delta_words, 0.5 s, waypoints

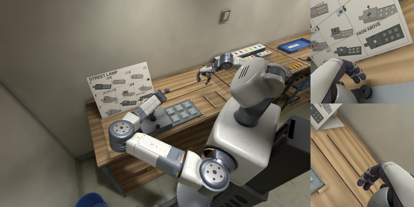R 309 674 844, 0 100 0, -71 0 71, 42, tips 15 18 124, 24 75 126, 6 75 125, -10 40 66, -21 39 60. L -72 773 669, 0 100 -1, 76 -1 -66, 57, tips 15 -11 124, 23 -83 125, 6 -83 125, -10 -41 62, -21 -40 57. Base. Camera 854, -3 72 69, 100 4 0

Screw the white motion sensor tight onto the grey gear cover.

R right 0 close 1t500500500i500500500m500500500r500500500l499500499 L left 2 up 12 near 2 tipaway 0 close 1t500501500i500501500m500501500r500500503l500501502 B500500500
